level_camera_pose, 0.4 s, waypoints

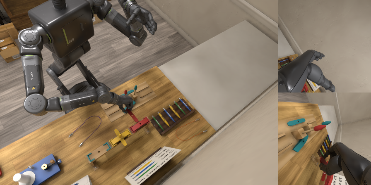R 38 1001 452, 34 85 -41, 77 -1 64, 7, tips 16 30 124, 16 60 125, 7 45 63, -10 42 56, -22 41 51. L 66 552 665, -13 -1 -99, -99 -4 13, 96, tips 15 12 123, 21 -106 124, 4 -106 125, -13 -107 122, -28 -104 102. Base. Camera 1142, 9 86 50, 99 -10 0
R510750363534585459577499564007t500500500i500500500m500500500r500500500l500500500 L517638416487499401401496513096t500500500i500500500m500500500r500500500l500500500 B500500500

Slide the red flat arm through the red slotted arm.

R511750364531584456582499557000t501513497i502487496
